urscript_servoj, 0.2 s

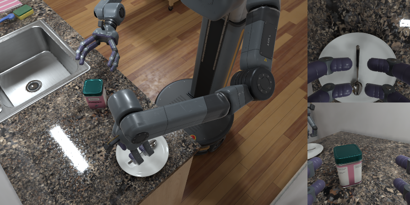R joints -21 52 -3 125 -122 16 -103, 585 -132 129, 81 51 -28, 54 -84 1, 125, tips 22 -72 176, 22 72 176, -22 72 176, -22 -72 176. L joints 51 36 -35 72 -130 104 -74, 705 268 80, 0 0 -100, 0 -100 0, 21, tips 22 21 156, 22 -19 155, -22 -19 155, -22 19 155. Torso joints 729. Camera 889 611 902, -37 -45 -82, -75 66 -2
servoj([-0.3744, 0.9081, -0.0608, 2.1793, -2.1327, 0.2772, -1.8061]) # right
rq_move(45) # right
set_thumb([0.022, -0.072, 0.176]) # right
set_index([0.022, 0.072, 0.176]) # right
set_middle([-0.022, 0.072, 0.176]) # right
set_ring([-0.022, -0.072, 0.176]) # right
servoj([0.8863, 0.6212, -0.6121, 1.2578, -2.2617, 1.8134, -1.2918]) # left
rq_move(220) # left
set_thumb([0.022, 0.021, 0.156]) # left
set_index([0.022, -0.019, 0.155]) # left
set_middle([-0.022, -0.019, 0.155]) # left
set_ring([-0.022, 0.019, 0.155]) # left
set_torso([0.729])

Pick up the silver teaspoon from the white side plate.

servoj([-0.4297, 0.7814, -0.0292, 2.1946, -2.2559, 0.2968, -1.7889]) # right
rq_move(44) # right
servoj([0.8435, 0.6147, -0.6210, 1.2384, -2.2836, 1.7508, -1.2992]) # left
rq_move(218) # left
set_index([0.022, -0.021, 0.156]) # left
set_middle([-0.022, -0.021, 0.156]) # left
set_ring([-0.022, 0.021, 0.156]) # left
